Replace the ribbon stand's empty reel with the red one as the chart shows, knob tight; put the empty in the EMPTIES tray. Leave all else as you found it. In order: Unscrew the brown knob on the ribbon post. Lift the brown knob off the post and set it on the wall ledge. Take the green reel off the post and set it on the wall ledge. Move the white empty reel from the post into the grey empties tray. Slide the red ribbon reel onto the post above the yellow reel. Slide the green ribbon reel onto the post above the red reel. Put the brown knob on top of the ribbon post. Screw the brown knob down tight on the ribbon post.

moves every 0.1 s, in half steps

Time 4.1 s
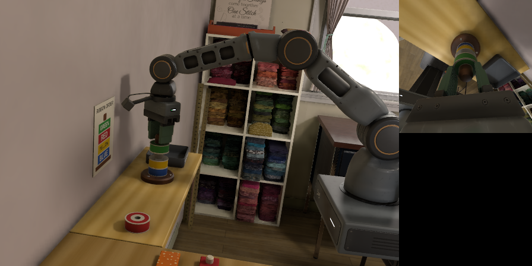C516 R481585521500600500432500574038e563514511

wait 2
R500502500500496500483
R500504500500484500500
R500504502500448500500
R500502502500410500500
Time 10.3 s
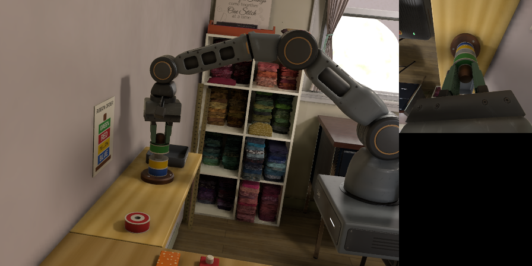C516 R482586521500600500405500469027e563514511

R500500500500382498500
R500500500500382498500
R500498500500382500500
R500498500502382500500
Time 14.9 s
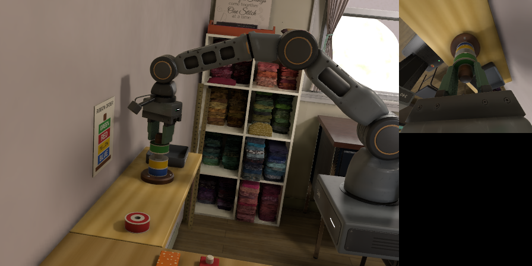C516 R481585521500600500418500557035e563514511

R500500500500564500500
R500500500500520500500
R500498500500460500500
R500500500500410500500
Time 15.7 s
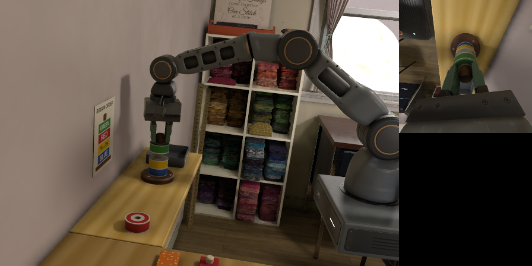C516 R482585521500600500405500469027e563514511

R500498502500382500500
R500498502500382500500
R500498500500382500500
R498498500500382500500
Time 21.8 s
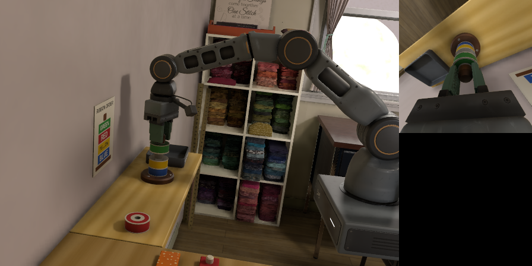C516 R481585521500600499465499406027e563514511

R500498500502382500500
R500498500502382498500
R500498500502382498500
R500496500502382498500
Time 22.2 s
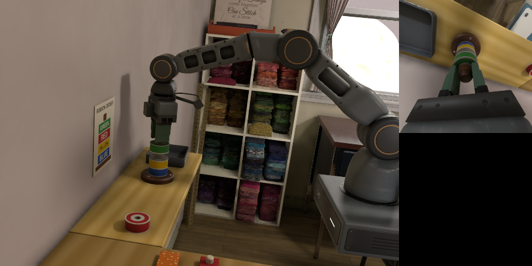C516 R481585521500600500551500414027e563514511

R502498500500384500500
R502500500500384500500
R500500500500384498500
R500500500500382498500
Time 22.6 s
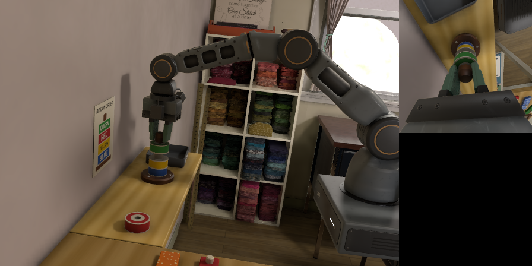C516 R481584521500600500597500474027e563514511

R500500500500382500500
R500498500500384500500
R500498500500384500500
R500500500500392500500
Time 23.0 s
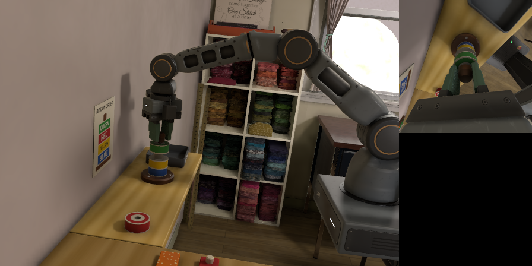C516 R481584521500600500574500567027e563514511

R500500502500434500500
R500500500500476500500
R500500500
hold
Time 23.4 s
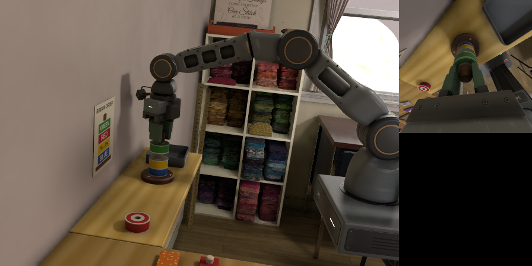C516 R481584521500600500559500581027e563514511

R500496500
R500482500500504500500
R501470496500510500500
R506478481500536500500
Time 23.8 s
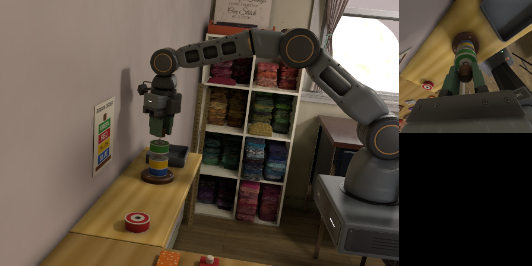C516 R482580520500600500565500576027e564513511

R509496465500566500500
R512508455500584500500
R514514452500594500500
R515520450500598500500
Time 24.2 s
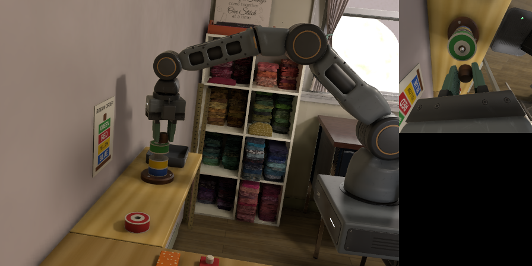C516 R485582510500600500598500520027e566510507

R513522450500598500500
R513530450500596500500
R514542454500594502500
R514564456500588502500
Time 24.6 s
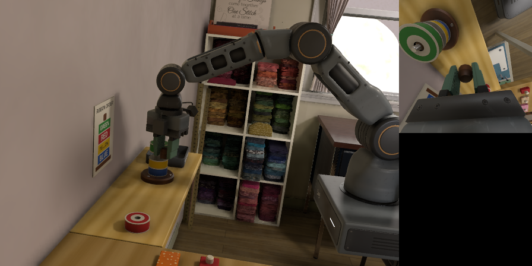C516 R488590499500600500587500450027e566509502

R510582461498578500500
R507592475498554500500
R505586487500530502500
R501560494
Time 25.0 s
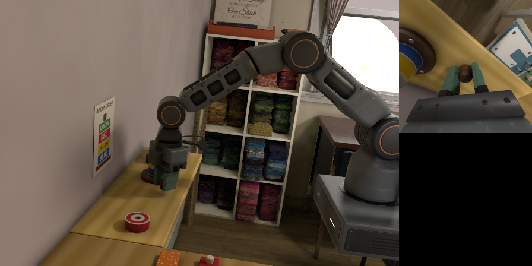C516 R489609494500600500564500423027e562515499

R500532498500502500500
R500514500
R500504502500500500510
hold
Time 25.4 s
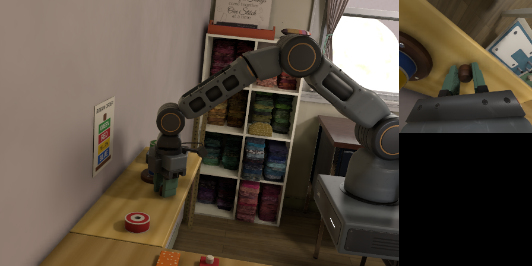C516 R489612494500600500564500423027e560517499

hold
R500500500
hold
hold
hold
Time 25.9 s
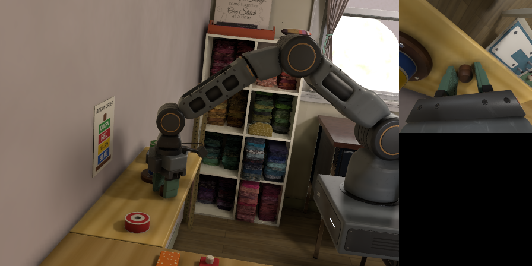C516 R489612494500600500564500423037e560517499

hold
hold
R500482502500500500536
R500462502
R499436506499504504500
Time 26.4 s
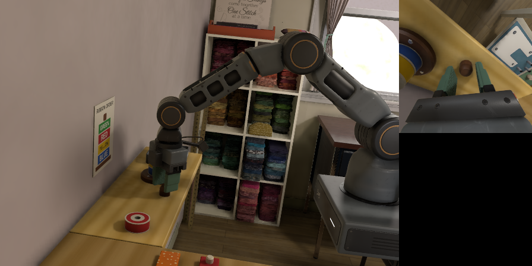C516 R489608494500600500564500423041e562515499

R496416511501512506500
R493406523502520511500
R489408532501530516500
R486416544497540524500
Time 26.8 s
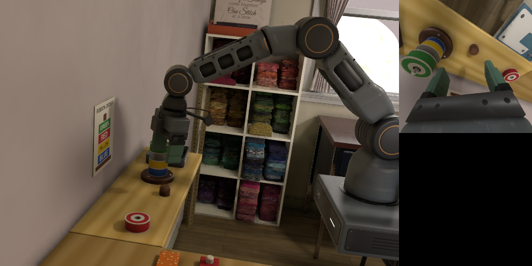C516 R487586500489599501548507412073e569506501

R484426554496546528500
R482442557493550531500
R479456559491552533500
R482470557489550532500
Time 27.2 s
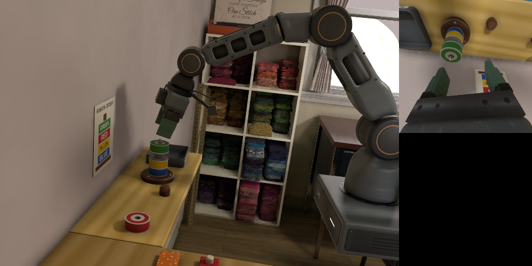C516 R483574513467594504509508401073e578499506

R482486554487546532500
R487520540489532524500
R493552525493520515500
R496568511
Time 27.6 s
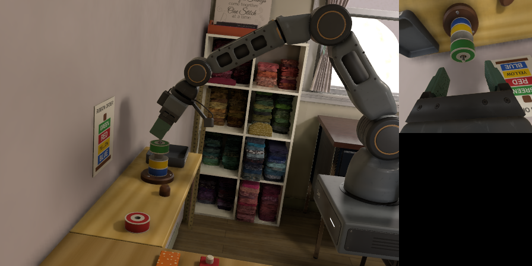C516 R480581521454588507486500401073e579498509

R500564502
R500544500500500500500
R500524500
hold
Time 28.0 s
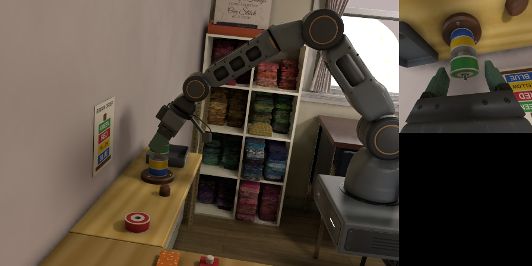C516 R480589521453588507486500401073e575501509

R502502500
hold
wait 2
R500500500500500500474
R502502500
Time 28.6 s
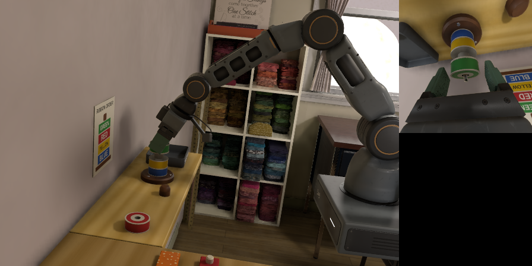C516 R481589521454588507486500401073e575501509

hold
hold
hold
hold
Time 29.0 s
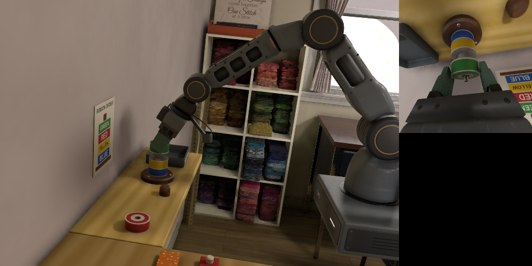C516 R481589521454588507486500401054e575501509

hold
hold
R500494500
R500488500
R500484500
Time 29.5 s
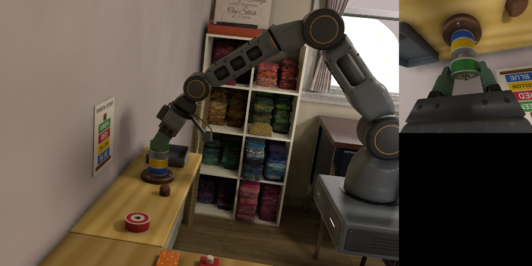C516 R481588521454588507486500401054e576500509

R500486500
R500492500
hold
hold
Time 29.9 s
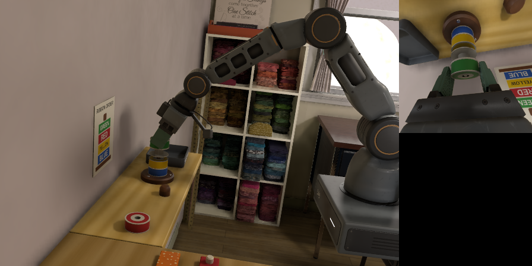C516 R481586521454588507486500401054e576500509

R502500500494500501500
R502500500485500501500
R502500502477500503500
R500500500472500504500
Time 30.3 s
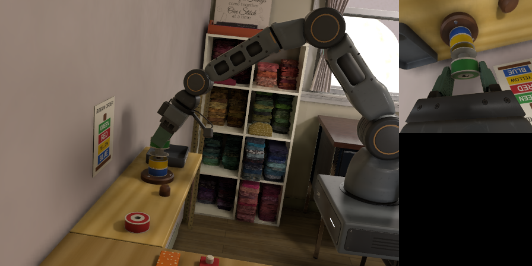C516 R481586521452588498486490401054e577500511

R500500500475500503500
R500500500477500503500
R500500500487502501500
R500502498500502498500
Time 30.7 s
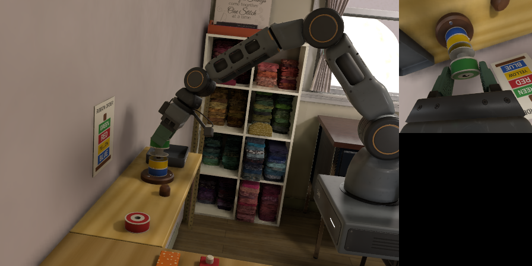C516 R481586521451586490487482403054e577500513

R500502498513500497500
R500502498528500496500
R500500498534500495500
R500498498532500495500
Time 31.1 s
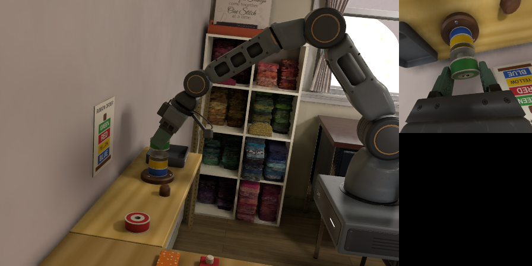C516 R481587521453588503486496401054e576500509

R500498502526500495500
R500496502521500498500
R500496502508500502500
R500498502496498501500
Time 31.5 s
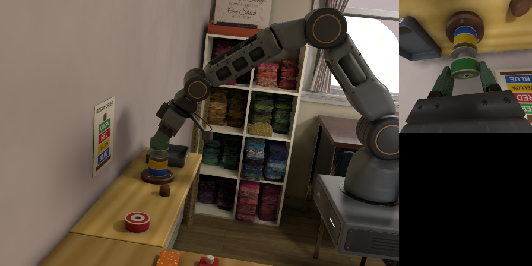C516 R481587521455588515486509401054e576500508

R502498502487498501500
R502498502485500503500
R500500502489500502500
hold
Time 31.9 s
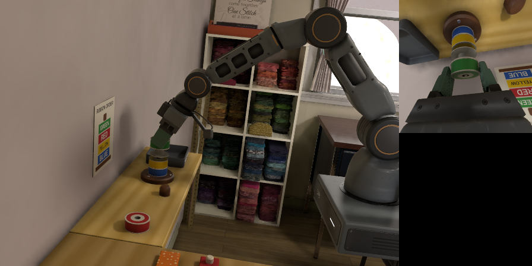C516 R481586521453588507486500401054e577500509

R500500500
hold
R500500500502500500500
R500500500506500499500
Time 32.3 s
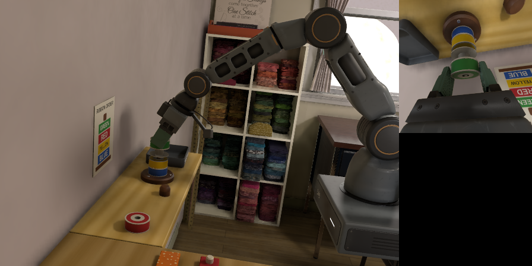C516 R481586521453588507486500401054e577500509

R500500498515500497500
R500500498523500497500
R500500500528500496500
R500500500526500495500
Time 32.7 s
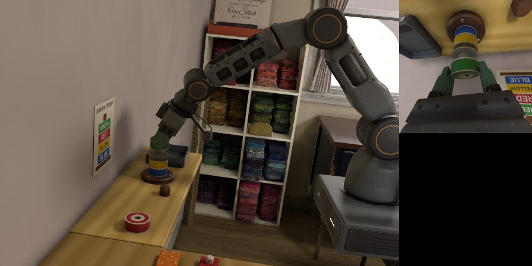C516 R481587521455588518486513402054e576500507

R500500500526500495500
R500500500517500497500
R500500502504498499504
R502502502492498500500
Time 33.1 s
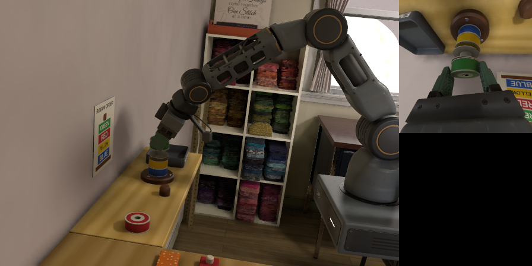C516 R481586521456586524486520403054e576500506

R502502502481500502500
R500500502473500502500
R500498502471500504500
R500498500468500505500
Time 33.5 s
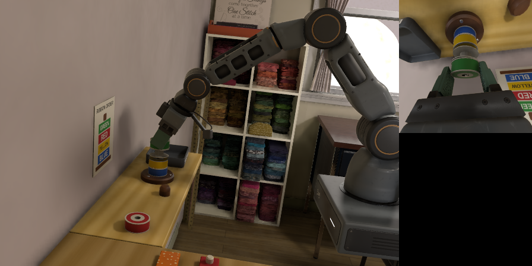C516 R481587521454589509486503401054e576500509

R500500498468500505500
R500500500468500505500
R502500500471500504500
R500500498479502502500
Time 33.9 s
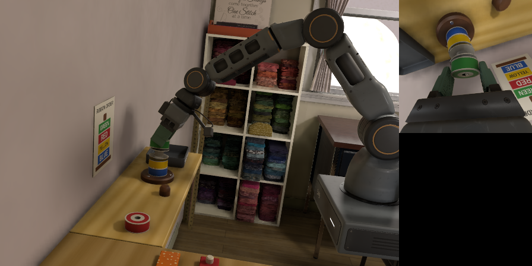C516 R481586521451587490487481403054e577500513

R500500498485502501500
R500500498494500501500
R500500498500500498500
R500500498511500496500
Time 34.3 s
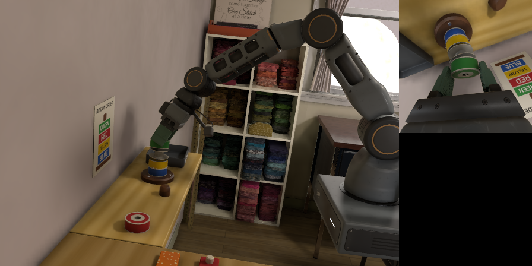C516 R481586521451586488486479403054e577500513

R500500498521500496500
R500500498527500498500
R500498498529500496500
R498498500529500496500
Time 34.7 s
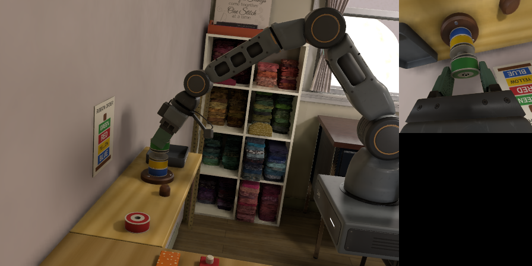C516 R481587521454589505486498401054e576500510

R498496500527500498500
R500498498519500498500
R500500500511500498500
R500500502498500502500
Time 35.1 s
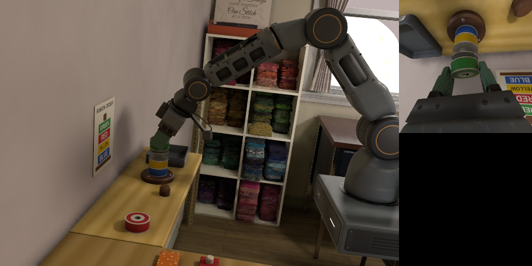C516 R481586521455588517486512402054e576500507

R500500502487500501500
R502500502483500503500
R502500502483500503500
R500500500489500502500
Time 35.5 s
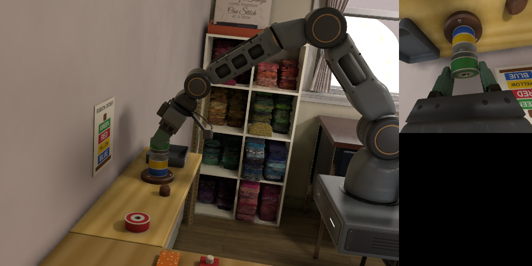C516 R481586521454588508486501401054e577500509

hold
hold
hold
R500484500
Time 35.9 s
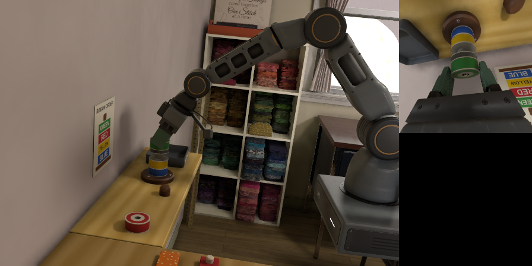C516 R481586521454588507486500401054e577500509

R500466500
R497446495
R493440486
R479464463
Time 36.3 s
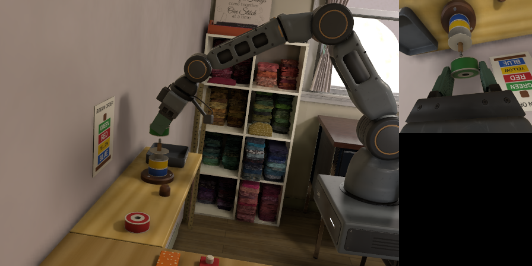C516 R480575519453588507486500401054e580497508

R467498442
R458526430
R457540425
R459556432
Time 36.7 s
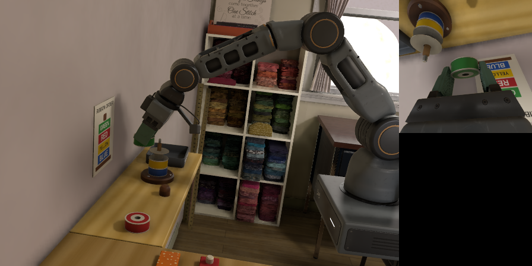C516 R471581503454588507486500401054e573503503

R464568439
R472580451
R481586465
R488588479
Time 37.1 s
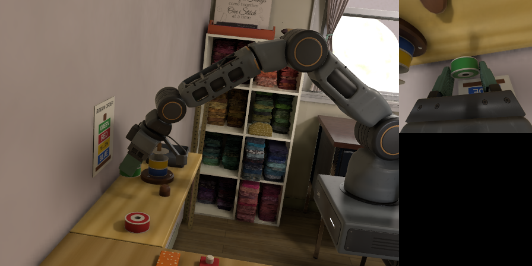C516 R465599494454588507486500401054e563514498

R496578491
R498552498
R500528500
R500512500
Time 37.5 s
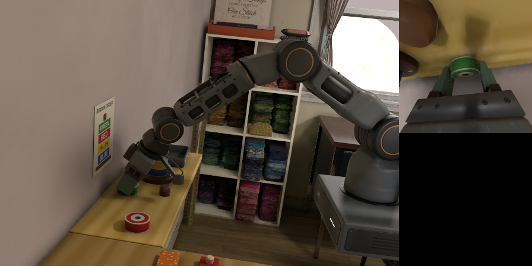C516 R464609493453588507486500401054e559520497

R502504500500500500511
hold
hold
hold
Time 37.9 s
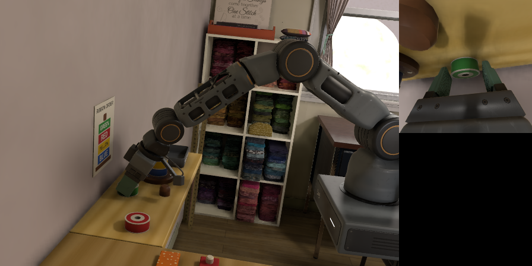C516 R465610493453588507486500401065e559520497

hold
R500498500
hold
hold
hold
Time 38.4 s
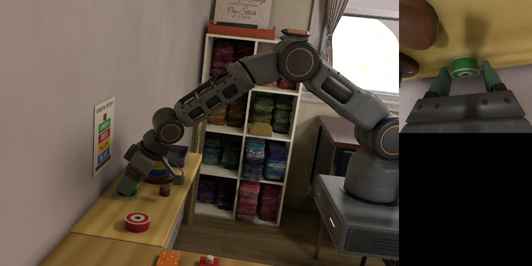C516 R465609493453588507486500401065e559520497

R500480502500500500508
R501458504
R506430511
R512408521
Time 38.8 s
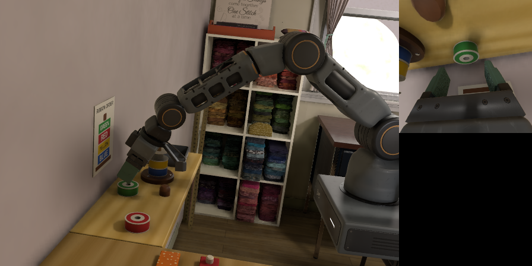C516 R465598495453588507486500401073e562515498

R521402535
R530412551
R539428568
R543442577
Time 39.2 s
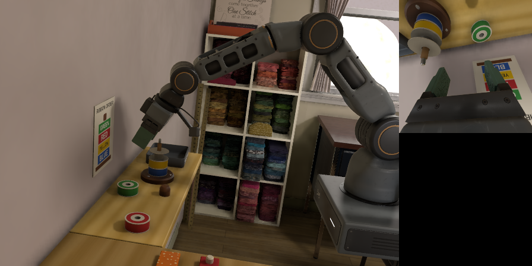C516 R473580507453588507486500401073e572503503

R545460579
R542482572
R530524551
R515562526
